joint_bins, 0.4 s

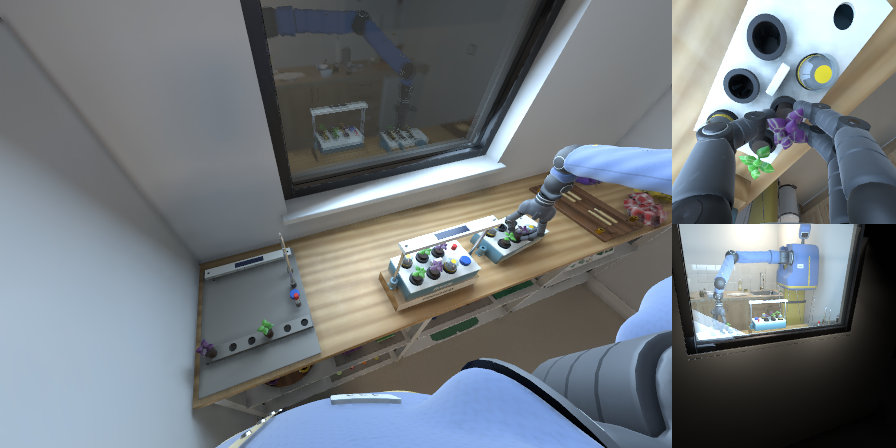R joints 94 75 -124 67 -63 10 -140, 606 -925 117, -2 -4 -100, -72 -69 4, 21, tips 0 -21 176, 15 21 178, -15 23 178. Torso joints 930. Base. Camera 133 -29 885, 66 -14 -74, -21 -98 -1

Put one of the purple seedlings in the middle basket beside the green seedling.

125 127 128 127 131 129 129 35 128 124 129 128 132 129 128 131 129 128 128 128 128
